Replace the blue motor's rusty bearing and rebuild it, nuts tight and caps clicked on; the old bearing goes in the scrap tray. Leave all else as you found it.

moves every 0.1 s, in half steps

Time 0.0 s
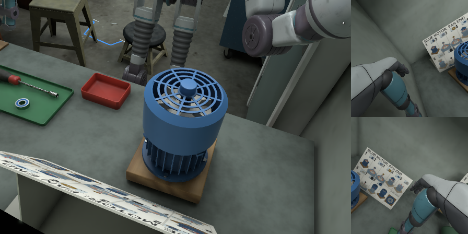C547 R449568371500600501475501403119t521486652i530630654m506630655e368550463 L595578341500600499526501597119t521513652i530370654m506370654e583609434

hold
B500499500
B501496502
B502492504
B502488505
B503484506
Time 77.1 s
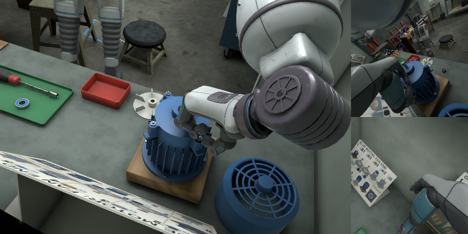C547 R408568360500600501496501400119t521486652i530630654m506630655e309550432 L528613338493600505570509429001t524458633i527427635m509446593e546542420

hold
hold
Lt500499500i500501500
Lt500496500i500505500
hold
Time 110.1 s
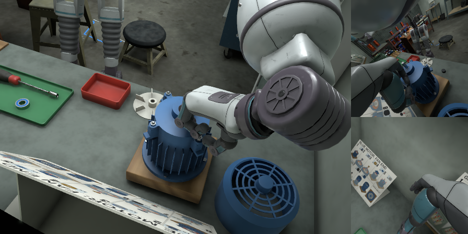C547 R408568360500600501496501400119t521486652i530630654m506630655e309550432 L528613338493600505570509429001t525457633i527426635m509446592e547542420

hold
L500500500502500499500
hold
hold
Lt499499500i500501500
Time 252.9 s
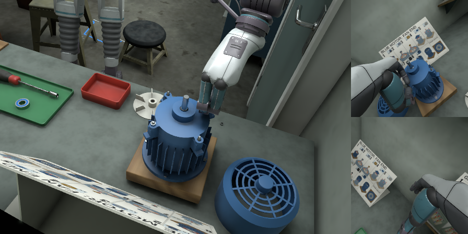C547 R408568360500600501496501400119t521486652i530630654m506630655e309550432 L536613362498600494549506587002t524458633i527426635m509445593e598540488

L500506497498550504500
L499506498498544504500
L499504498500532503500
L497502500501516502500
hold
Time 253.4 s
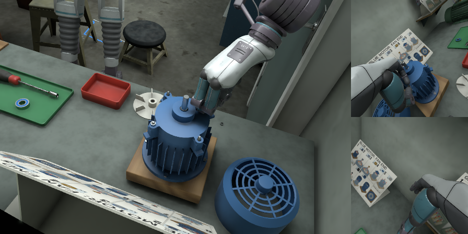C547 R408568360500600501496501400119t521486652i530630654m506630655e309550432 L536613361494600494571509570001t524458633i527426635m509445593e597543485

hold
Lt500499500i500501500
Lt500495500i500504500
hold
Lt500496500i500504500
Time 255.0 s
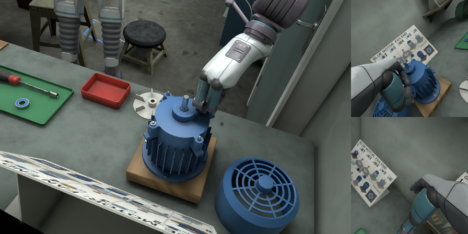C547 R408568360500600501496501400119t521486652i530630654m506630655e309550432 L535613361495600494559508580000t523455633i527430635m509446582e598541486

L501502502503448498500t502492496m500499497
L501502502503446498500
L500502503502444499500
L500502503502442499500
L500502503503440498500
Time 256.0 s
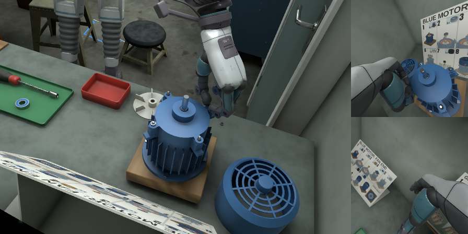C547 R408568360500600501496501400119t521486652i530630654m506630655e309550432 L536613362497600501435497576000t524455633i527430635m509445580e592551476

L498500501507394503500
L496500501505408504500e445546427
L496500501504430502500
L496498501504450499500
L496500501502472499500
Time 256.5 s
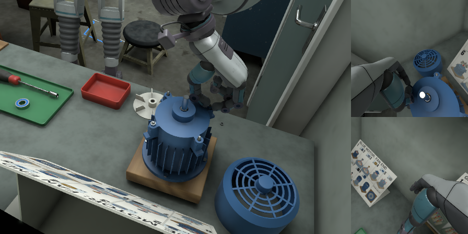C547 R408568360500600501496501400119t521486652i530630654m506630655e309550432 L536613362493600501402493517000t524454633i527429636m509445580e580562460

L497500500502488499500
hold
hold
hold
L496500501t501495498i501506497m500500499
L496500501500502500500t500499499i500501499m500500499
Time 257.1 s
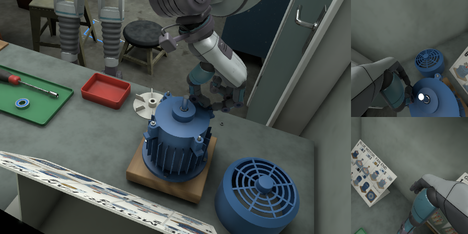C547 R408568360500600501496501400119t521486652i530630654m506630655e309550432 L536613362493600501401493515000t524454633i527429636m509445579e578563459

L496500501500508500500t500501500i500499500m500500501
L496500501499520498500m500500501
L497496500498552497500t500502501i500499500
L500494500498584497500t500502500e552452559
L503494500495606496500t500503500i500499499
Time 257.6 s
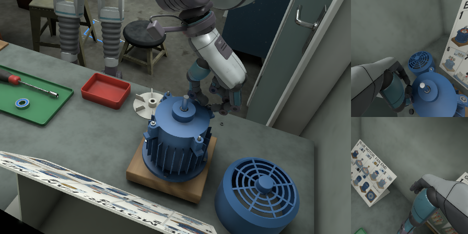C547 R408568360500600501496501400119t521486652i530630654m506630655e309550432 L535613362496600503413495550000t524456633i527427636m509445580e584558465

L504496502492614496500t500502500
L502500503490610497500m500501505
L503498500490602500500m500500507
L502498499491590504500m500500507
L502498499492574506500m500500507e522452541
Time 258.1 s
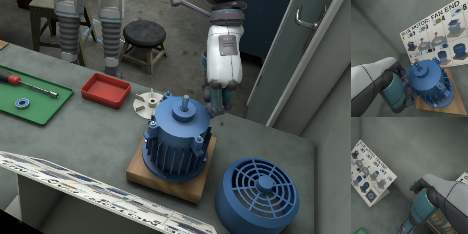C547 R408568360500600501496501400119t521486652i530630654m506630655e309550432 L535613362502600498492502600002t524458633i527426635m509445586e596544485

L503498500494562505500m500501506
L504498499494558505500
L503502500496558505500
L502500496496556505500
L502502496498554504500m500499501
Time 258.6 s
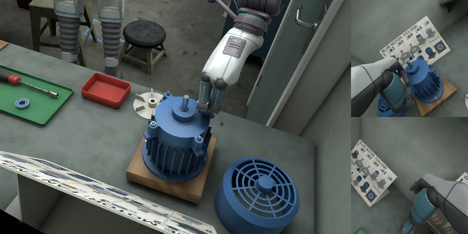C547 R408568360500600501496501400119t521486652i530630654m506630655e309550432 L535613362498600494546506588001t524458633i527426635m509446592e598539488

L502504496498548504500
L499502496498542504500
L499502498500530503500
hold
Li500499501
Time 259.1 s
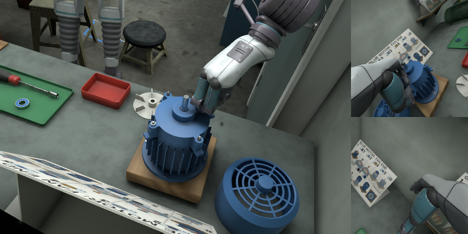C547 R408568360500600501496501400119t521486652i530630654m506630655e309550432 L536613361494600493571509570001t524458633i527427635m509445593e597542485

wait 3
Li499498501
Li499497501
hold
hold
Lt500498500i500501500
Lt500495500i500504500
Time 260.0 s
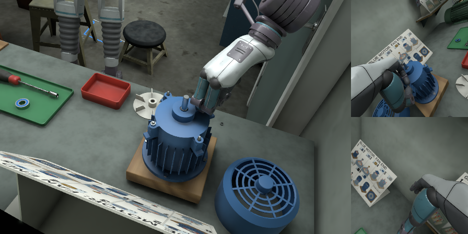C547 R408568360500600501496501400119t521486652i530630654m506630655e309550432 L536613362494600493571509570000t524457633i527427635m509445593e597542485

Li500505500
Lt500496500i500504500
Lt500499499i500501499
Lt501496497i501504497m500500497
Lt501493496i501507496m500501496
Lt502492496
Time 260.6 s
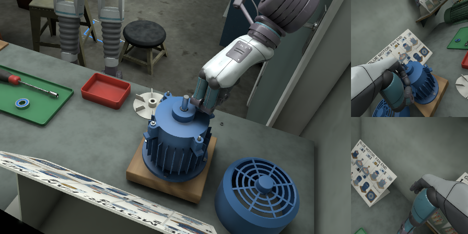C547 R408568360500600501496501400119t521486652i530630654m506630655e309550432 L535613361494600494571509569000t524455633i527430635m509446590e597542485

L500502500t502491496i502508496m500500496
Lm500500496
L500502500502498499500m500500496
L500502500502492499500m500500496
L498502501502484499500
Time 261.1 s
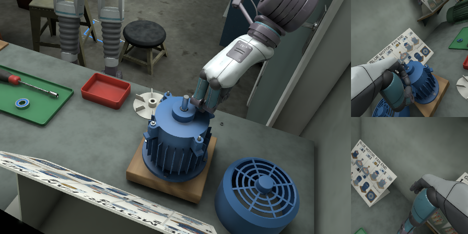C547 R408568360500600501496501400119t521486652i530630654m506630655e309550432 L536613361494600494568509573000t524455633i528430636m509446584e597542485

L498504501503468498500m500500496
L500504500503454498500
L500502503502448496500m500500497
L500502503502444496500
L498502501502442499500m500499498
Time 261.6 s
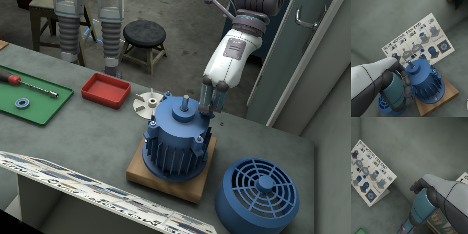C547 R408568360500600501496501400119t521486652i530630654m506630655e309550432 L535613362498600495530505595000t524454633i528430636m509446580e598539488

L500502500503442500500
L500502500504440499500
L500502500503434498500
L498502501506420498500
L498502501508406501500e470542438
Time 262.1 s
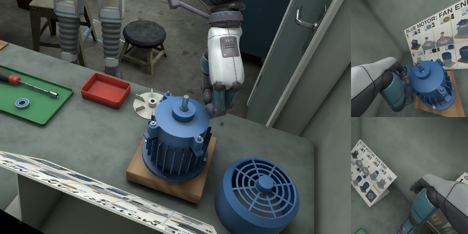C547 R408568360500600501496501400119t521486652i530630654m506630655e309550432 L536613362499600499466501594000t524454633i528429636m509445579e596545483

L498502501508394501500
L498502501508386501500
L497500500507396503500
L496500501506412501500e447544430
L496500501503432500500
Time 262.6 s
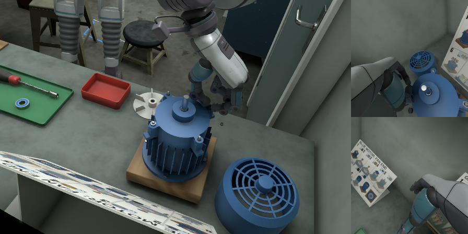C547 R408568360500600501496501400119t521486652i530630654m506630655e309550432 L535613362493600501405493531000t524454633i528429636m509445579e583559464

L496500501503452500500
L496500501503474500500
hold
hold
Lt501494497i500507496
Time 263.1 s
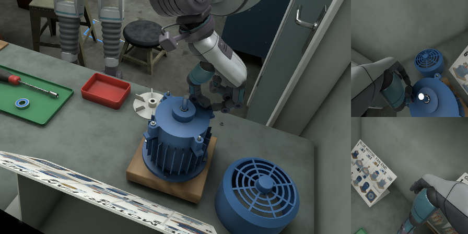C547 R408568360500600501496501400119t521486652i530630654m506630655e309550432 L535613362493600501401492515000t524454633i528429636m509445579e579562459

Lt500498499i500503499
Lt500501500i501500500
Li501500500
Lt500502500i500499500
Lt500502500
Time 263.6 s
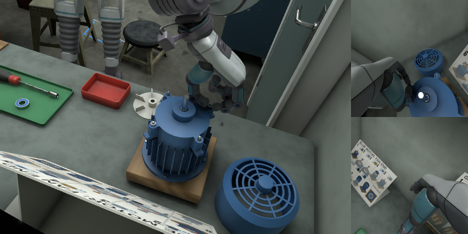C547 R408568360500600501496501400119t521486652i530630654m506630655e309550432 L535613362493600501401493515000t524455633i528427636m509445579e579562459

L500502500t500503500i500498499
Li500498499
Lt500502500
Lm500501503
Li499500500m500500507
L500500500499506498500m500502509
